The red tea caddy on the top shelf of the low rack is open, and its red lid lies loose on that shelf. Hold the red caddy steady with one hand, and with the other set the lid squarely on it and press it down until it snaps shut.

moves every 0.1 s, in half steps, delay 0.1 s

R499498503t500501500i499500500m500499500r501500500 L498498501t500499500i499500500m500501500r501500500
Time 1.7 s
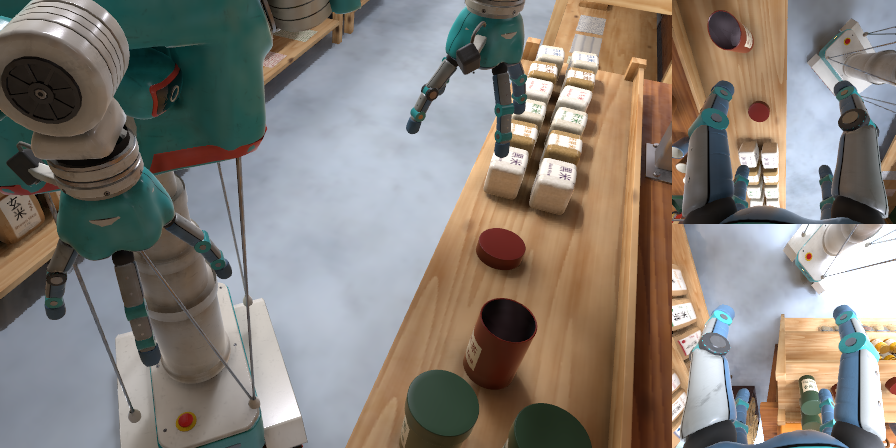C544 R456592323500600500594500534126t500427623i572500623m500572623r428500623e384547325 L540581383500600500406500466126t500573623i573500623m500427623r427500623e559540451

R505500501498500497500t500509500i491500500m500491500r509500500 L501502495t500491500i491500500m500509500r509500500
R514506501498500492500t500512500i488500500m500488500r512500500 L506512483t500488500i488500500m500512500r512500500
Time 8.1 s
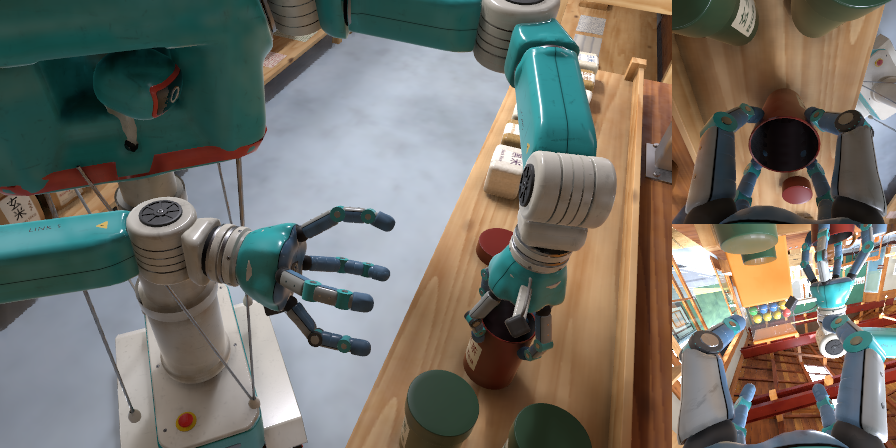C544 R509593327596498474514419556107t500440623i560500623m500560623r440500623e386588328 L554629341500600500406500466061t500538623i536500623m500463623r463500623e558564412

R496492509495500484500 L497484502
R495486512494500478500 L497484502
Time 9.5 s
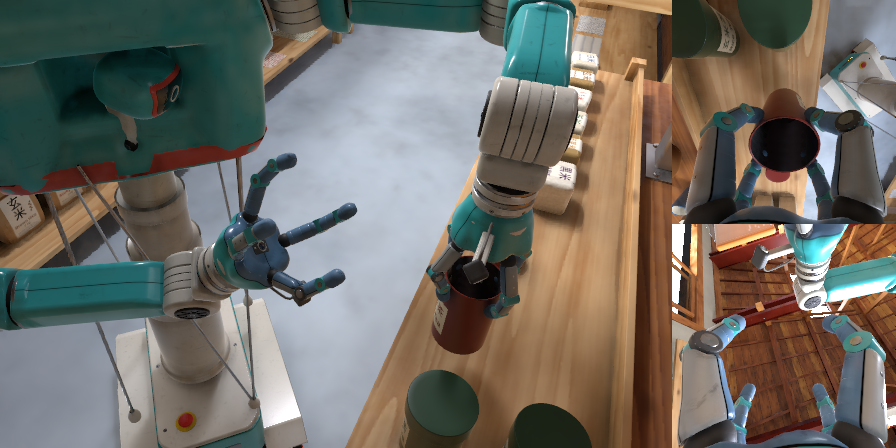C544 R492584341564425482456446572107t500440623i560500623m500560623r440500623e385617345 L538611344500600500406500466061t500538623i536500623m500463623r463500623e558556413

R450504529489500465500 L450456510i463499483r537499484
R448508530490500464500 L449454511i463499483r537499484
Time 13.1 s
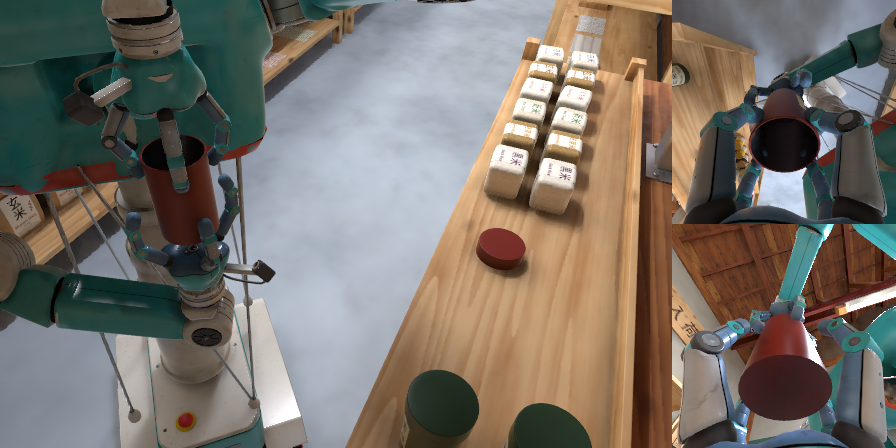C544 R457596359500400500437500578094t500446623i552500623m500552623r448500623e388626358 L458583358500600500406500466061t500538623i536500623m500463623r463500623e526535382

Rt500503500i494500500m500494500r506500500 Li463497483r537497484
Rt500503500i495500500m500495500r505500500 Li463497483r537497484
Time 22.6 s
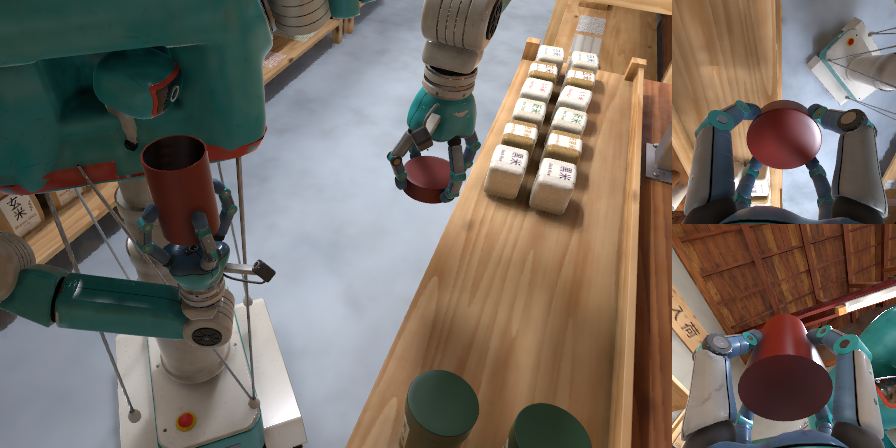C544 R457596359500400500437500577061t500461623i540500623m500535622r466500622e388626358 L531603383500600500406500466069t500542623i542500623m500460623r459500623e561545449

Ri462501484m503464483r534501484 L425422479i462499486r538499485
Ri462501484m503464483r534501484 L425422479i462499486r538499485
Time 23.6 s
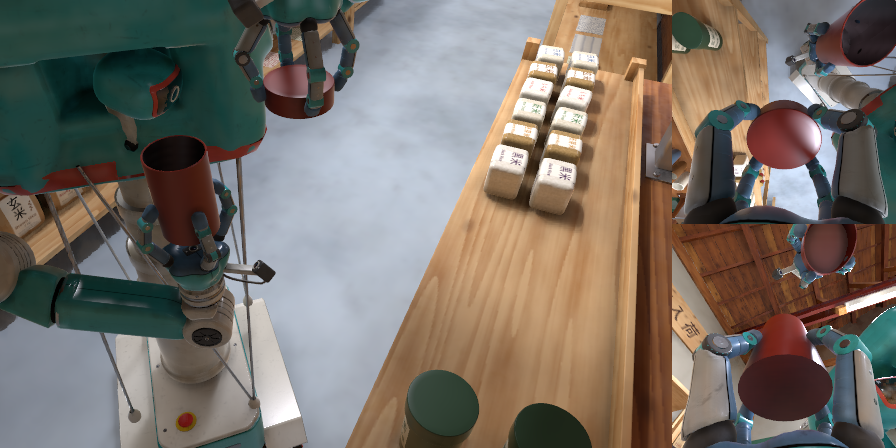C544 R457596359500400500437500578061t500461623i540500623m500535622r466500622e388626358 L485565370500600500406500466069t500542623i542500623m500460623r459500623e543530402

Ri462501484m503464483r534501484 L407490476i462498486r538498486
Ri462501484m503464483r534501484 L418496478i462498486r538498486
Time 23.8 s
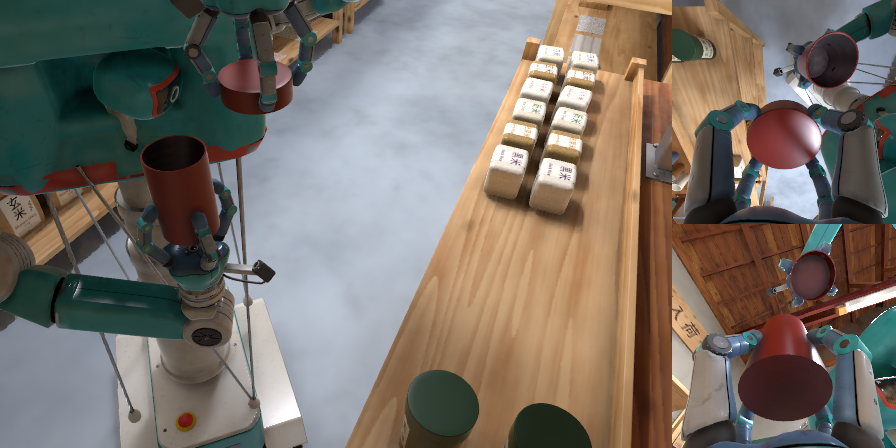C544 R457596359500400500437500578061t500461623i540500623m500535622r466500622e388626358 L474563367500600500406500466069t500542623i542500623m500460623r459500623e536528394

Ri462501484m503464483r534501484 L432498482i462498486r538498486
Ri462501484m503464483r534501485 L451498487i462498486r538498486
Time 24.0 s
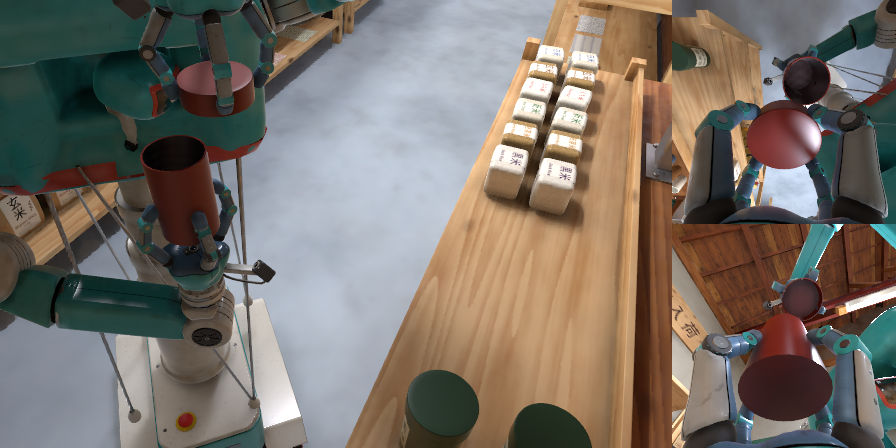C544 R457596359499400500437500577061t500461623i540500623m500535622r466500622e388626358 L466563364500600500406500466069t500542623i542500623m500460623r459500623e530526389

Ri462501484m503464483r534501485 L468498493i462498486r538498486
Ri462501484m503464483r534501485 L485498497i462498486r538498486
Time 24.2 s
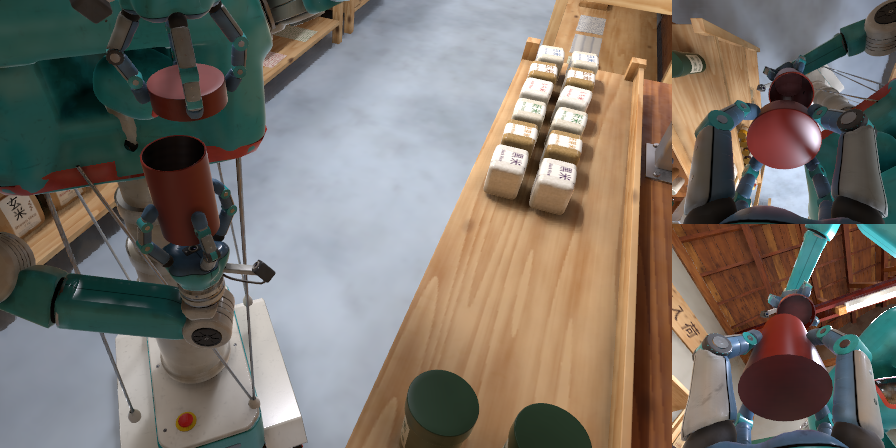C544 R457596359500400500437500577061t500461623i540500623m500535622r466500622e388626358 L461563363500600500406500466069t500542623i542500623m500460623r459500623e527526387

Ri462501484m503464483r534501485 Li462498486r538498486
Ri462501484m503464483r534501485 Li462498486r538498486
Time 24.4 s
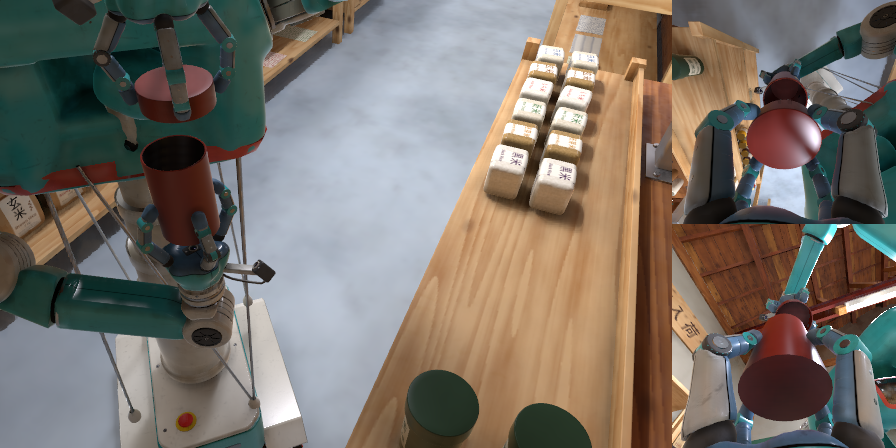C544 R457596359500400500437500577061t500461623i540500623m500535622r466500622e388626358 L460563363500600500406500466069t500542623i542500623m500460623r459500623e526526387

Ri462501484m503464483r534501485 Li462497486r538497486
Ri462501484m503464483r534501485 Li462497486r538497486
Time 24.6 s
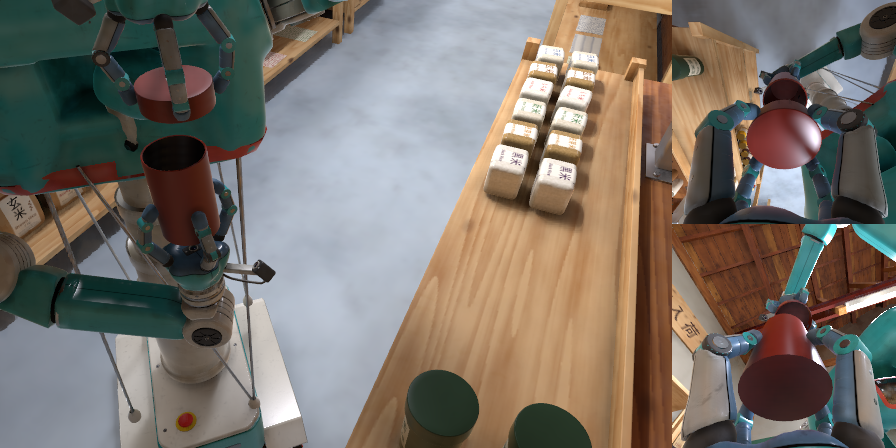C544 R457596359500400500437500577061t500461623i540500623m500535622r466500622e388626358 L460563363500600500406500466069t500542623i542500623m500460623r459500623e526526387

Ri462501484m503464483r534501485 Li462497486r538497486
Ri462501484m503464483r534501485 Li462497486r538497486
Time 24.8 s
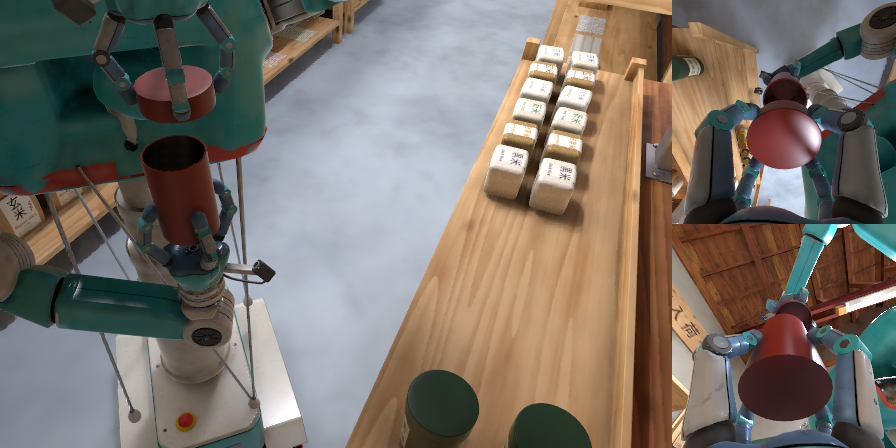C544 R457596359500400500437500577061t500461623i540500623m500535622r466500622e388626358 L460563363500600500406500466069t500542623i542500623m500460623r459500623e526526387

Ri462501484m503464483r534501485 Li462497486r538497486
Ri462501484m503464483r533501485 Li462497486r538497486
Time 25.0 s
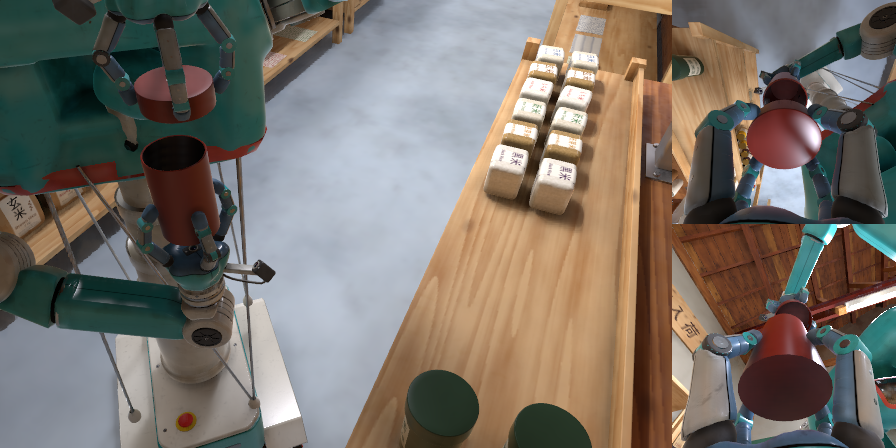C544 R457596359500400500437500577061t500461623i540500623m500535622r466500622e388626358 L460563363500600500406500466069t500542623i542500623m500460623r459500623e526526387

Ri462501484m503464483r533501485 Li462497486r538497486
Ri462501484m503464483r533501485 L498498501i462497486r538497486
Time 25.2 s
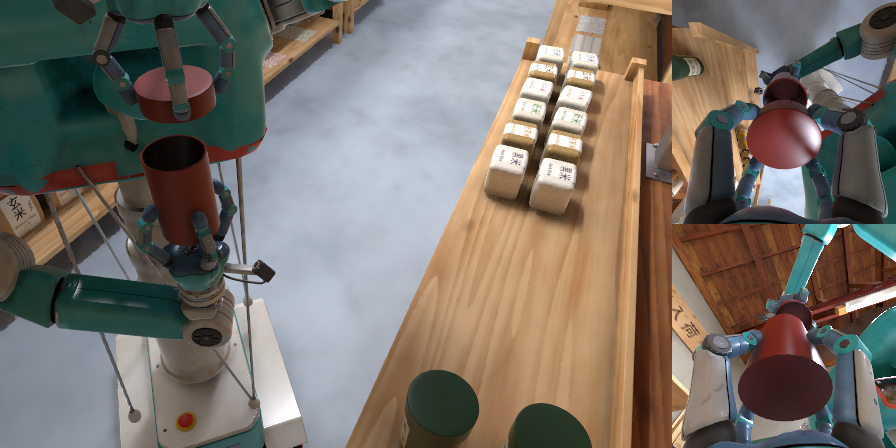C544 R457596359500400500437500578061t500461623i540500623m500535622r466500622e388626358 L460563363500600500406500466069t500542623i542500623m500460623r459500623e526526387

Ri462501484m503464483r533501485 L494508494i462497486r538497486
Ri462501484m503464483r533501485 L489522485i462497486r538497486
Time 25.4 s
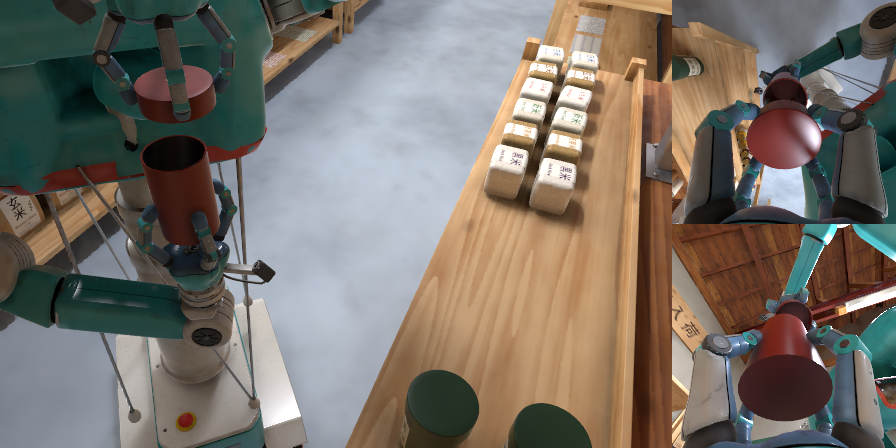C544 R457596359500400500437500578061t500461623i540500623m500535622r466500622e388626358 L460564362500600500406500466069t500542623i542500623m500460623r459500623e526526386

Ri462501484m503464483r533501485 L487534482i462497486r538497486
Ri462501484m503464483r533501485 L488540484i462497486r538497486e495514487
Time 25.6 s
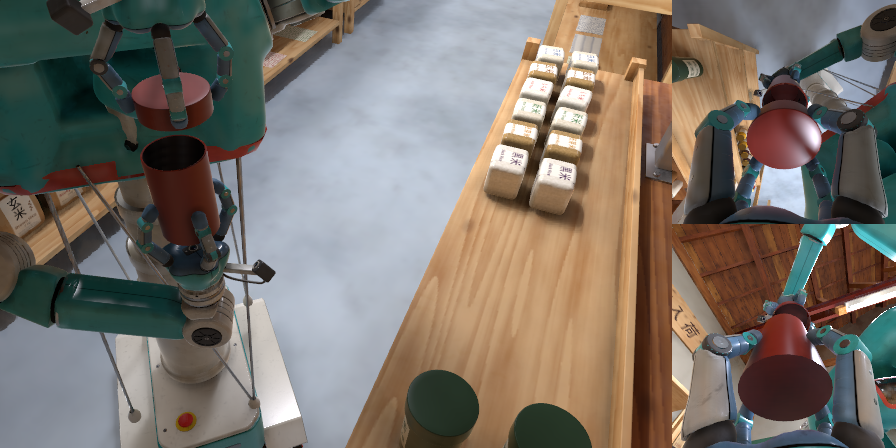C544 R457596359500400500437500578061t500461623i540500623m500535622r466500622e388626358 L459567360500600500406500466069t500542623i542500623m500460623r459500623e525528385

Ri462501484m504464483r533501485 L492538491i462497486r538497486
Ri462501484m504464483r533501485 L496530498i462497486r538497486
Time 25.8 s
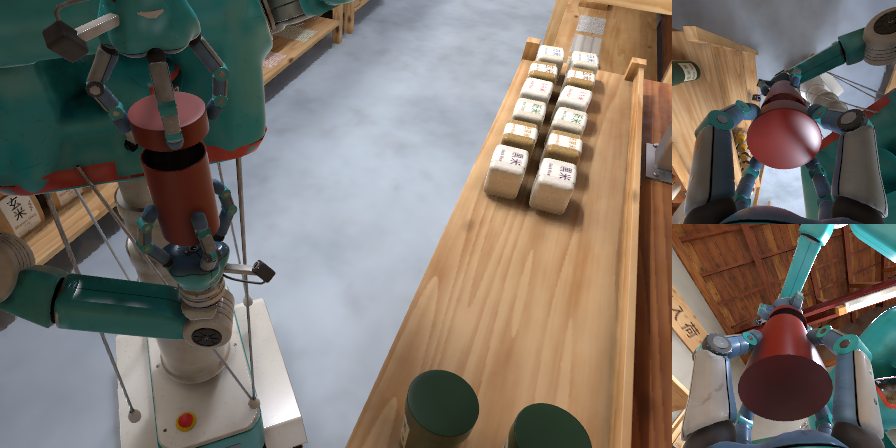C544 R457596359500400500437500578061t500461623i540500623m500535622r466500622e388625358 L458572359500600500406500466069t500542623i542500623m500460623r459500623e524529383

Ri462501484m504464483r533501485 L498522501i462496486r538496486
Ri462501484m504464483r533501485 L501516502i462496486r538496486
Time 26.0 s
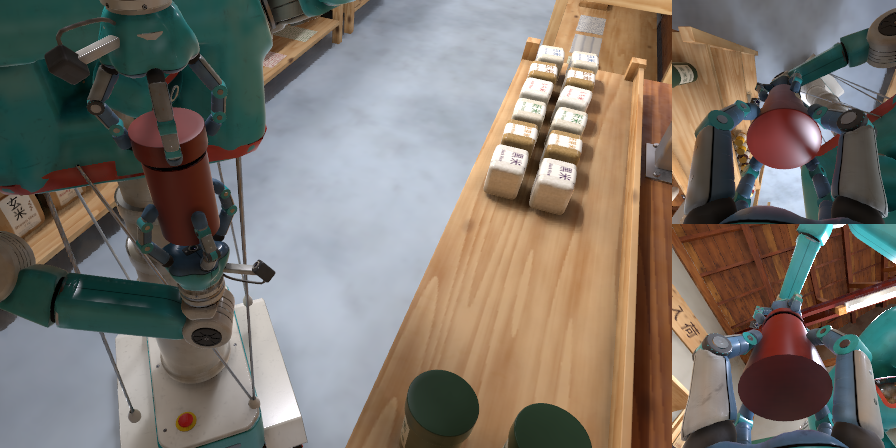C544 R457596359500400500437500578061t500461623i540500623m500535622r466500622e388626358 L457575358500600500406500466069t500542623i542500623m500460623r459500623e525531383

Ri462501484m504464483r533501485 L501508502i462496486r538496486
Ri462501484m504464483r533501485 Li462496486r538496486
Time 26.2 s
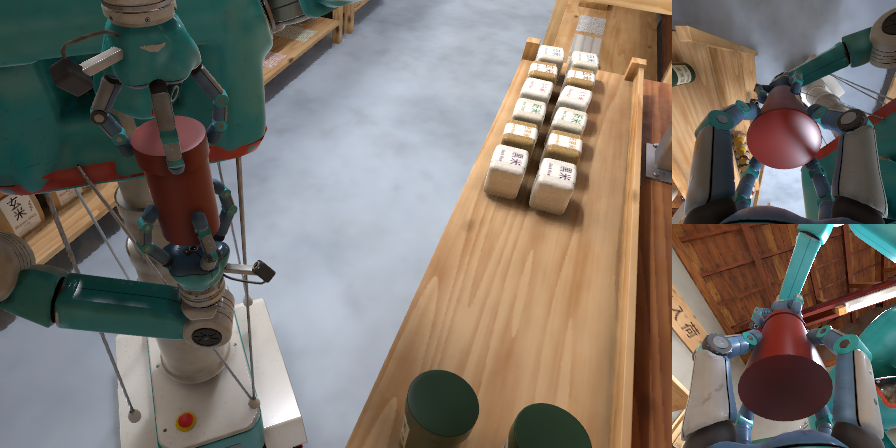C544 R457596359500400500437500578061t500461623i540500623m500535622r466500622e388626358 L458577358500600500406500466069t500542623i542500623m500460623r459500623e525531383

Ri461501484m504464483r533501485 Li462496485r538496485
Ri461501484m504464483r533501485 Li462496485r538496485
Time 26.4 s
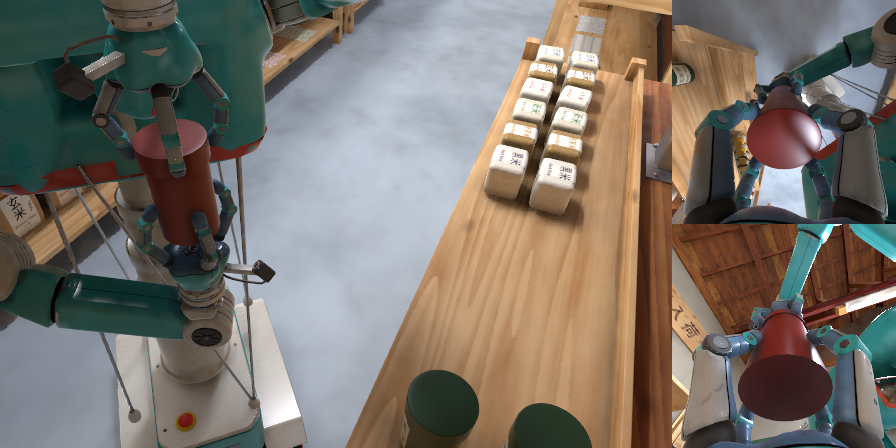C544 R457596359500400500437500578061t500461623i540500623m500535622r466500622e388626358 L458577358500600500406500466069t500542623i542500623m500460623r459500623e525532383

Ri461501484m504464483r533501485 L498498501t500474492i462496486r538496486
Ri461501484m504464483r533501485 L498506501i462496486r538496486
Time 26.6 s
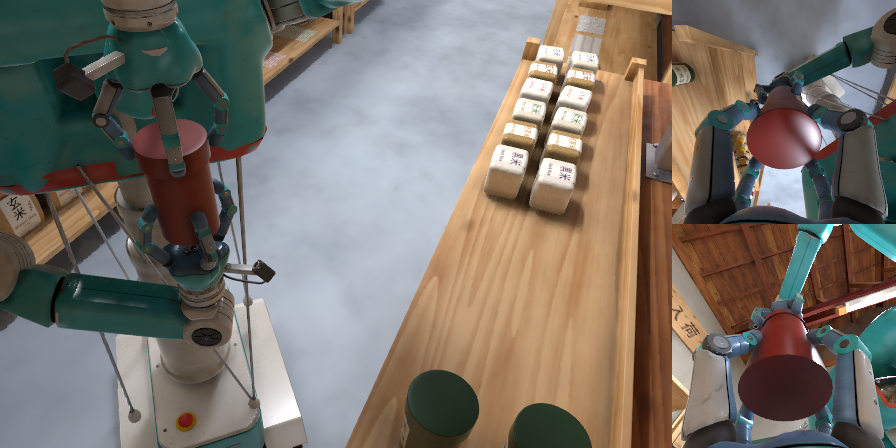C544 R457596359500400500437500578061t500461623i540500623m500535622r466500622e388625358 L458577358500600500406500466069t500542623i542500623m500460623r459500623e525532383

Ri461501484m504464483r533501485 L499516503i462496486r538496486
Ri461501484m504464483r533501485 L499522503i462496486r538496486
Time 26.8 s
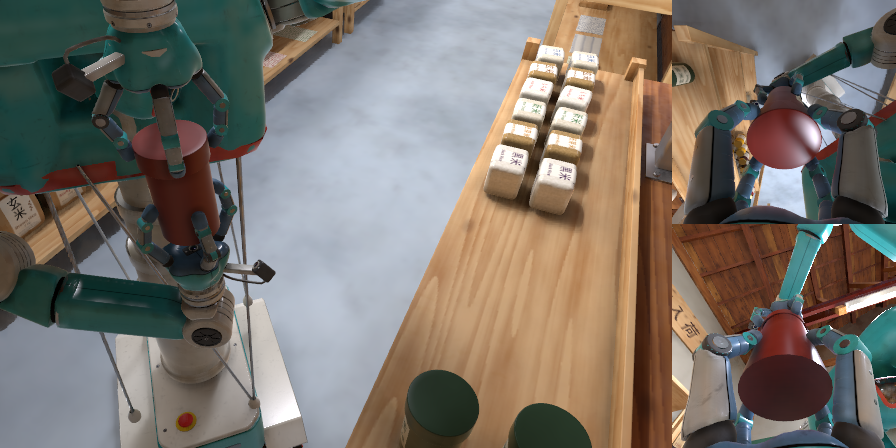C544 R457596359500400500437500578061t500461623i540500623m500535622r466500622e388625358 L458578358500600500406500466069t500542623i542500623m500460623r459500623e525532382

Ri461501484m504464483r533501485 L499524503i462496485r538496485
Ri461501484m504464483r533501485 L498522501i462496485r538496485
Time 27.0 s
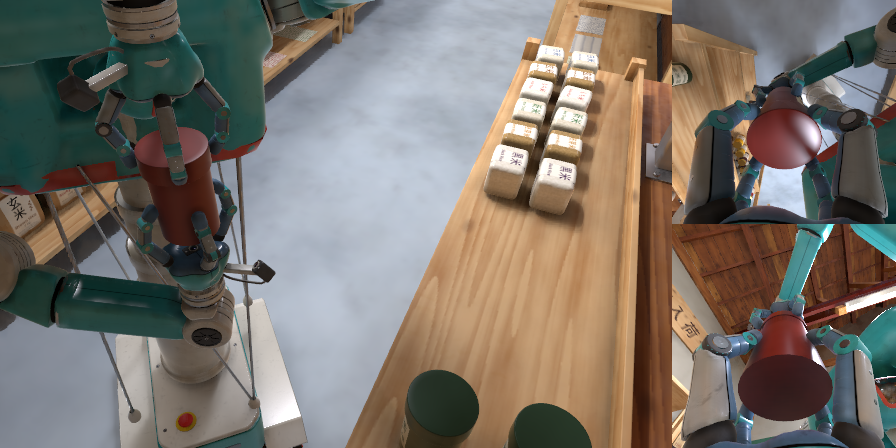C544 R457596359500400500437500578061t500461623i540500622m500535622r466500622e388626358 L458581358500600500406500466069t500542623i542500623m500460623r459500623e526534382

Ri461501484m504464483r533501486 L499522503i462496485r538496485
Ri461501484m504464483r533501486 L499520503i462496486m500538484r538496486
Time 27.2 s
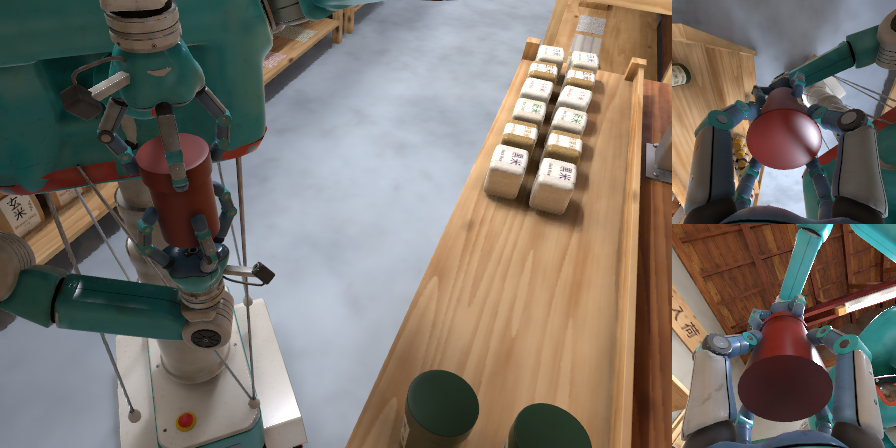C544 R457597359500400500437500578061t500461623i540500622m500535622r466500622e388626359 L457582358500600499406500466069t500542623i542500623m500460623r459500623e526534382

Ri461501484m504464483r533501486 L499518503i462496486r538496486
Ri462500485m500465484r534500484 Li462496486r538496486
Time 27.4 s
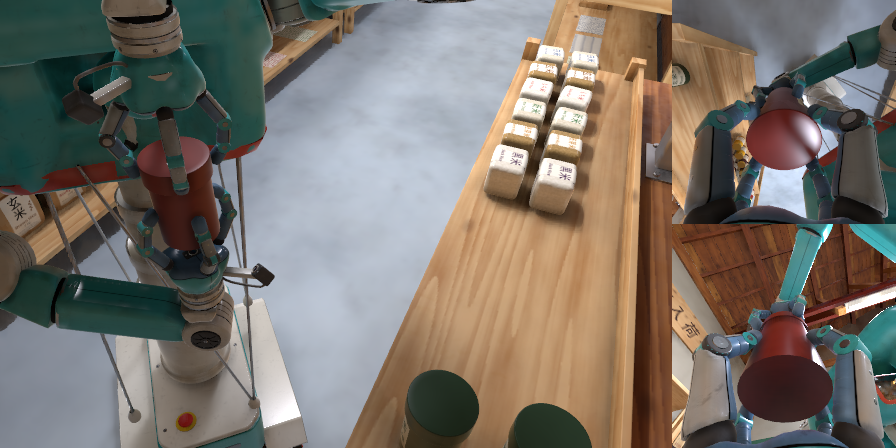C544 R457598359500400500437500578061t500461623i540500622m500534622r466500622e388626359 L458583358500600499406500466069t500542623i542500623m500460623r459500623e526535382

hold
hold
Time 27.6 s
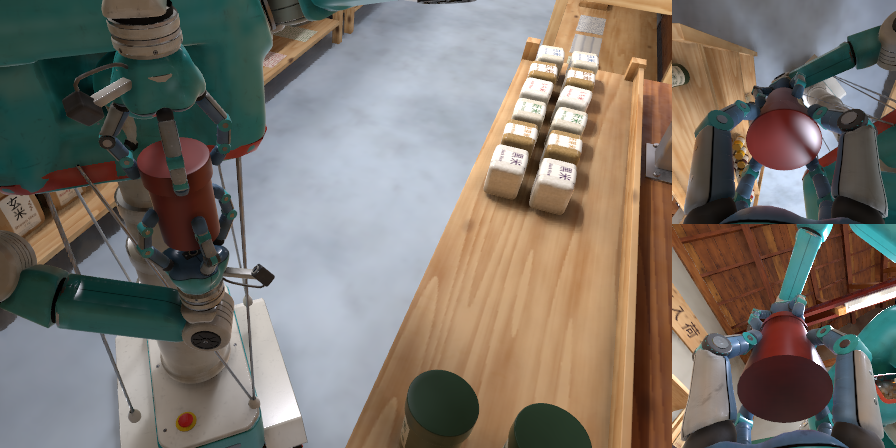C544 R457598359500400500437500578061t500461623i540500622m500534622r467500622e388626359 L458583358500600499406500466069t500542623i542500623m500460622r459500623e526535382

L499498503
L499484503
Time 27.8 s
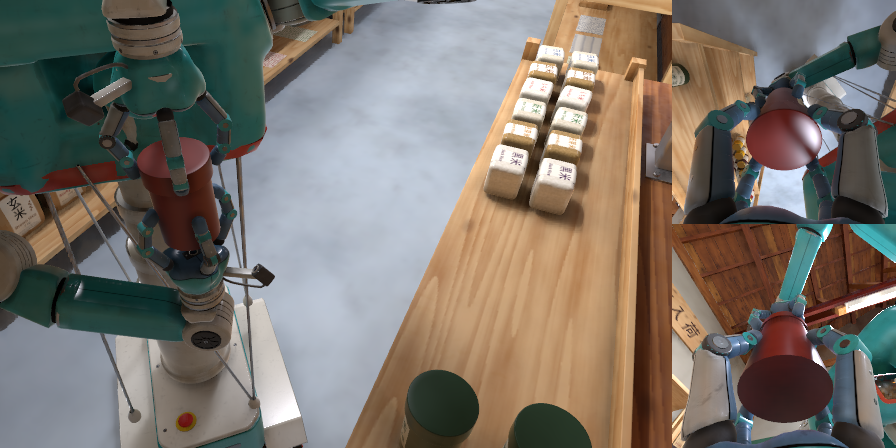C544 R457598359500400500437500578061t500461623i540500622m500534622r467500622e389626359 L458583358500600499406500466069t500542623i542500623m500460622r459500623e526534382

L498482501
L498486501
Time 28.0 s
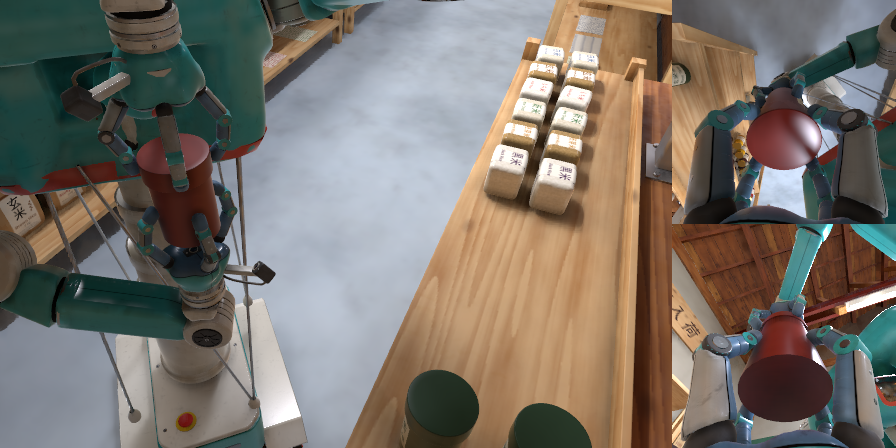C544 R457596359499400500437501577061t500461623i540500622m500534622r467500622e389625358 L458581358500600500406500466069t500542623i542500623m500460622r459500623e525533382

hold
hold
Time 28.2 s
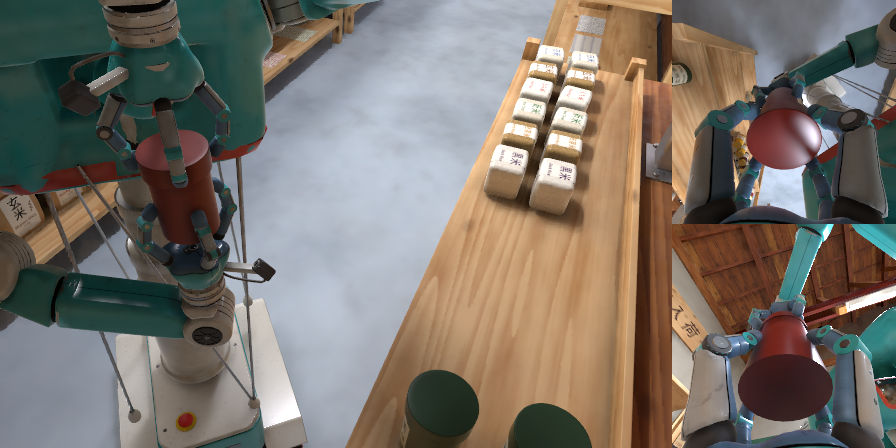C544 R457596359499400500437501577061t500461623i540500623m500534622r467500622e388625358 L458580358500600500406500466069t500542623i542500623m500460622r459500623e525533382

hold
Rt500514497i479500495m500481494r519500494 L498498501
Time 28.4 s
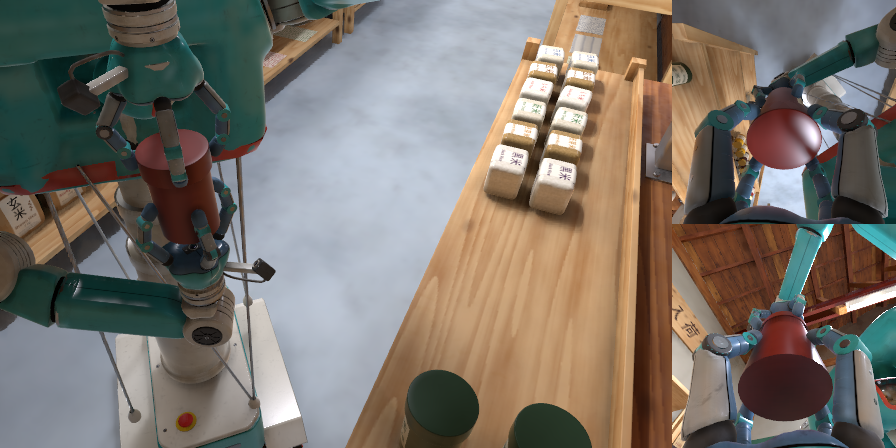C544 R457596359499400500437501577061t500461623i540500623m500534622r467500622e388625358 L458580358500600500406500466069t500542623i542500623m500460622r459500623e525533382

Rt500501500i499500500m500499500r501500500 L498500501
Rt500499500i501500500m500501500r499500500 L499498503
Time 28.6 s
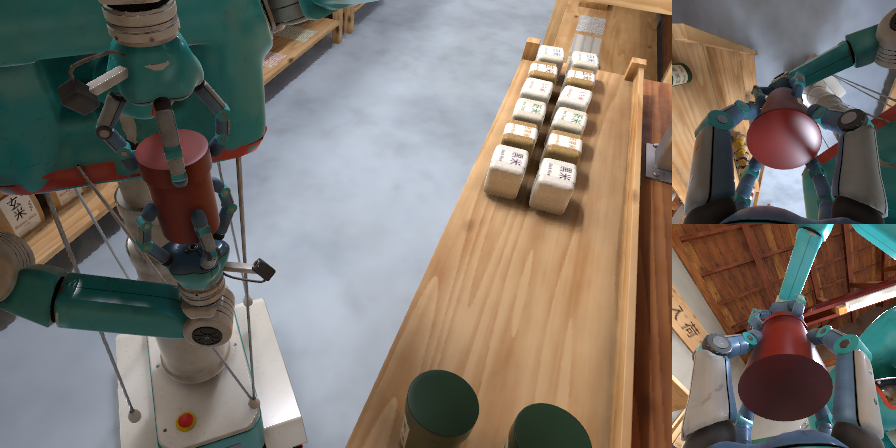C544 R457596359499400500437501578062t500460623i540500623m500535622r466500622e388625358 L458580358500600500406500466069t500542623i542500623m500460622r459500623e525533382

Rt500498500i502500500m500502500r498500500 L499492503
Rt500497500i503500500m500503500r497500500 L499478503
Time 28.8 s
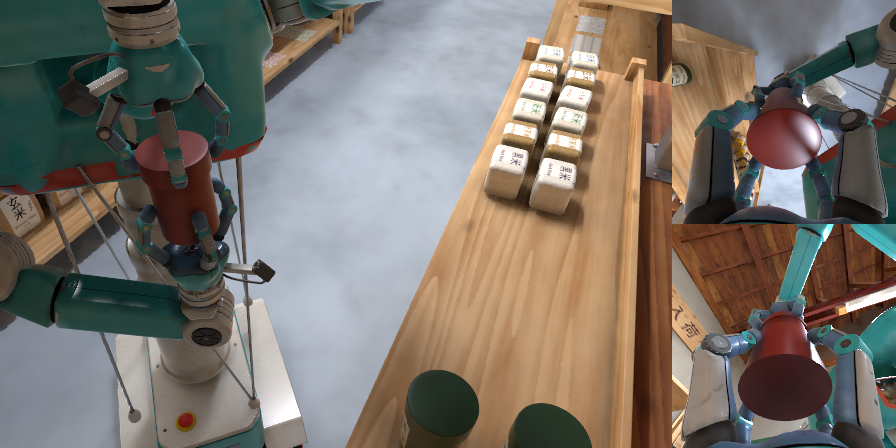C544 R457596359499400500437500577064t500459623i541500623m500537623r464500623e388625358 L458580358500600500406500466069t500542623i542500623m500460622r459500623e525533382

Rt500492500i508500500m500510500r489500500 L501462502
Rt500492500i509500500m500514500r487500500 L507444500
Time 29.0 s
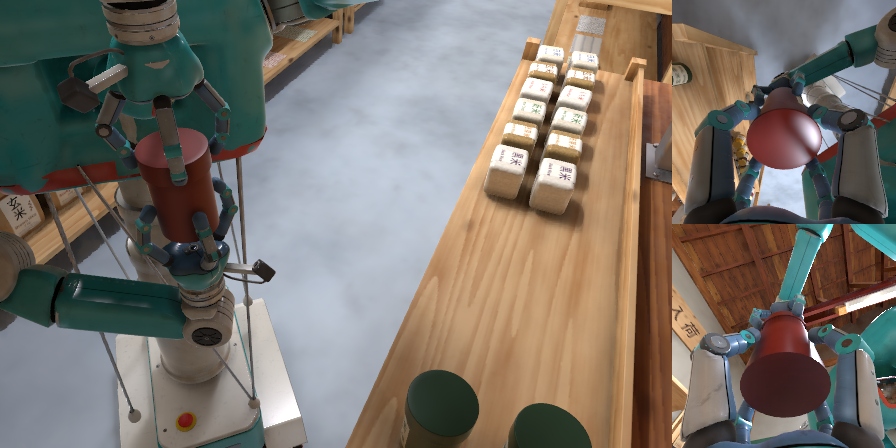C544 R457596359500400500437500577069t500457623i543500623m500539623r462500623e388625358 L458578358500600500406500466069t500542623i542500623m500460622r459500623e525532383

Rt500495500i505500500m500510500 L516428500
Rm500505500 L538422494
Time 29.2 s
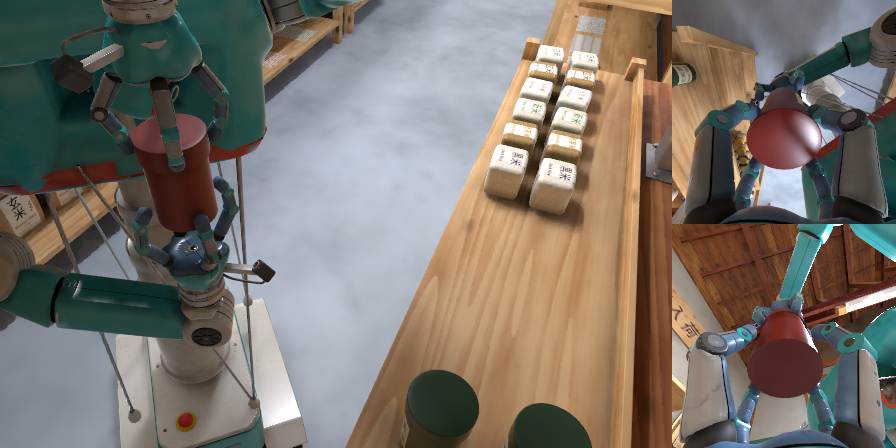C544 R457596359500400500437500577083t500451623i549500623m500547623r454500623e388625358 L459572358500600500406500466069t500542623i542500623m500460622r459500623e525529384

Rr498500500 L561428490e528476537
L585456487e545478553
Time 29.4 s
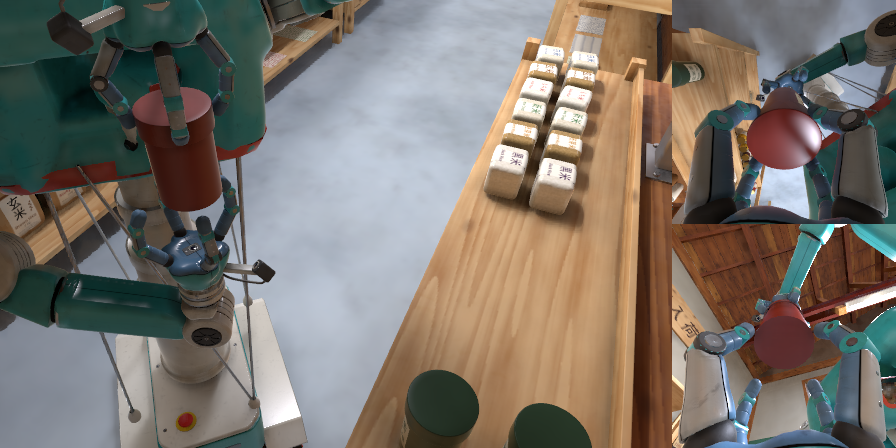C544 R457596359500400500437500577086t500451623i550500623m500550623r451500623e388625358 L463563357500600500406500466069t500542623i542500623m500460622r459500623e528526388

L599486484e555496554
L606510482e558520547
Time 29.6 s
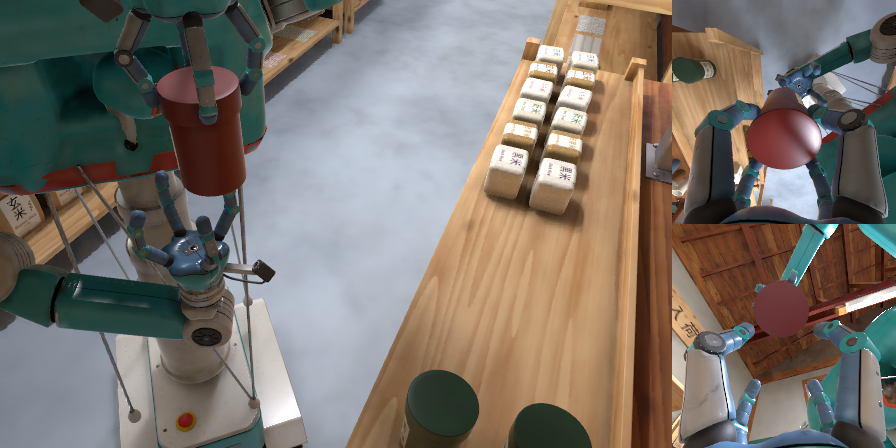C544 R457596359500400500437500577086t500451623i550500623m500550623r451500623e388625358 L473560355500600500406500466069t500542623i542500623m500460622r459500623e534525394

L603530482e555534539
L597546483e552540537
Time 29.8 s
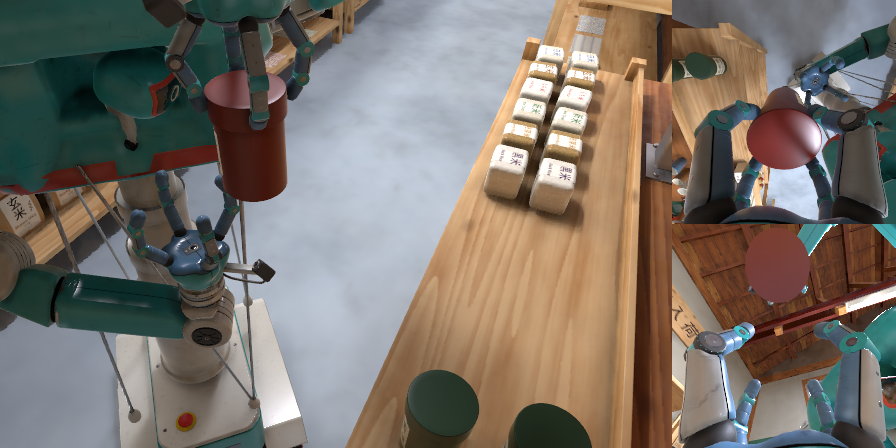C544 R457596359500400500437500577086t500451623i550500623m500550623r451500623e388626358 L485562353500600500406500466069t500542623i542500623m500460622r459500623e540529398

L589556485e546540536
L585564487
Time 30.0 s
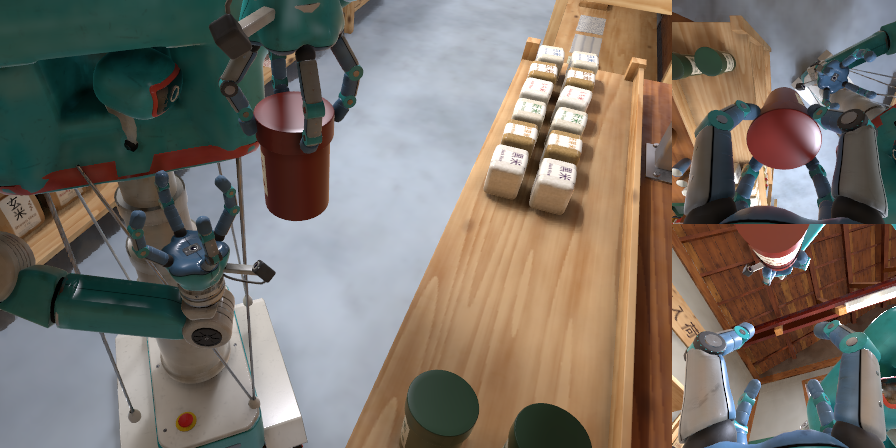C544 R457596359500400500437500578086t500451623i550500623m500550623r451500623e388626358 L495568351500600500406500466069t500542623i542500623m500460622r459500623e545533402

L582568487
L580570486
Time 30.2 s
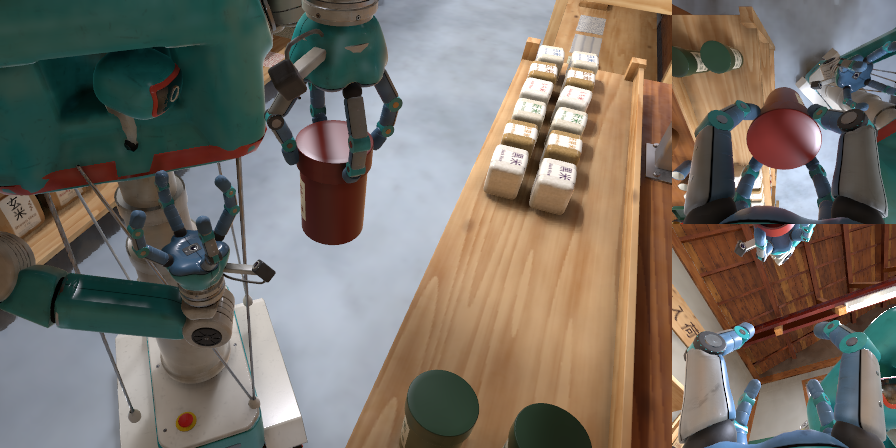C544 R457596359500400500437500578086t500451623i550500623m500550623r451500623e388626358 L504575350500600500406500466069t500542623i542500623m500460622r459500623e549538406

L580570486
L581570488
